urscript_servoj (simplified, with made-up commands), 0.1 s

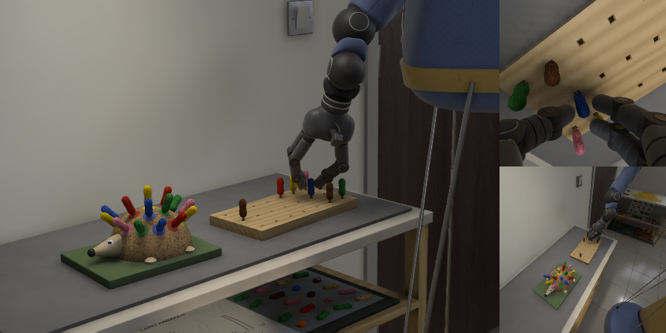R joints 67 89 -115 125 -30 -43 84, 441 -581 873, 33 -18 -93, 89 39 24, 18, tips 0 -20 176, 15 20 179, -15 19 178. Torso joints 902. Base. Camera 54 1146 1357, 28 -93 -25, -96 -28 -3
servoj([1.1717, 1.5562, -2.0143, 2.1890, -0.5318, -0.7537, 1.4712])
rq_move(226)
set_thumb([0.000, -0.020, 0.176])
set_index([0.015, 0.020, 0.179])
set_middle([-0.015, 0.019, 0.178])
set_torso([0.902])
set_base([0.000, 0.000, 0.0000])

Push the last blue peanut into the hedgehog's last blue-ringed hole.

servoj([1.1718, 1.5572, -2.0141, 2.1890, -0.5321, -0.7520, 1.4714])
set_index([0.015, 0.020, 0.178])
set_base([0.000, 0.000, 0.0004])
